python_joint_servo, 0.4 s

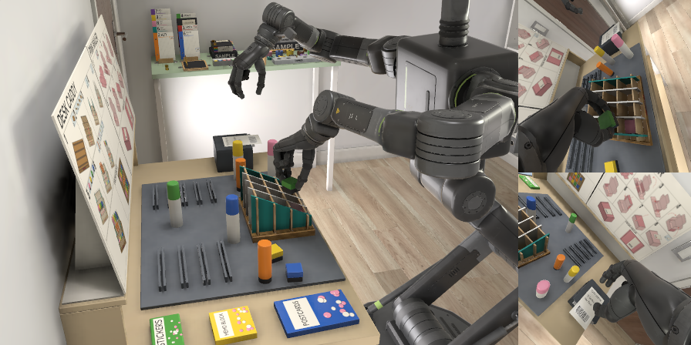R joints 76 71 -48 117 79 -83 28, 453 -304 240, 0 0 -100, 96 26 0, 40, tips 15 19 124, 24 74 126, 6 74 125, -10 40 66, -22 39 60. L joints 103 46 -101 125 70 -51 22, 421 72 136, 15 9 -98, -47 88 0, 27, tips 14 -26 124, 23 -68 125, 6 -69 125, -10 -42 56, -22 -42 51. Torso joints 254. Base. Camera 693 1106 676, -17 -88 -44, -98 19 -2
right.servo_j([1.333, 1.234, -0.836, 2.049, 1.373, -1.442, 0.487])
right.gripper.move(0.040)
right.move_thumb(0.015, 0.019, 0.124)
right.move_index(0.024, 0.074, 0.126)
right.move_middle(0.006, 0.074, 0.125)
right.move_ring(-0.010, 0.040, 0.066)
right.move_little(-0.022, 0.039, 0.060)
left.servo_j([1.803, 0.800, -1.755, 2.174, 1.223, -0.894, 0.386])
left.gripper.move(0.027)
left.move_thumb(0.014, -0.026, 0.124)
left.move_index(0.023, -0.068, 0.125)
left.move_middle(0.006, -0.069, 0.125)
left.move_ring(-0.010, -0.042, 0.056)
left.move_little(-0.022, -0.042, 0.051)
torso.move(0.254)
base.move(0.000, 0.000, 0.000)

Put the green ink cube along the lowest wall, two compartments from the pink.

right.gripper.move(0.041)
right.move_thumb(0.015, 0.019, 0.125)
right.move_index(0.024, 0.074, 0.125)
right.move_ring(-0.010, 0.040, 0.065)
right.move_little(-0.021, 0.039, 0.060)
left.servo_j([1.776, 0.685, -1.732, 2.066, 1.447, -0.807, -0.002])
left.gripper.move(0.013)
left.move_thumb(0.017, -0.049, 0.117)
left.move_index(0.022, -0.056, 0.122)
left.move_middle(0.005, -0.059, 0.121)
left.move_ring(-0.010, -0.042, 0.057)
left.move_little(-0.021, -0.041, 0.051)
